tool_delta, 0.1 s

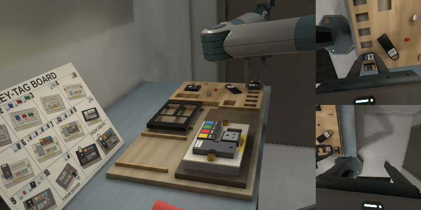R 467 253 1459, 0 100 0, 47 0 88, 128. L 363 411 1223, 0 100 0, -94 0 35, 45. Base. Camera 469, -3 36 93, 100 7 0

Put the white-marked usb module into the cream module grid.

R500500500500500500500 L502500473500500500486 B500500500
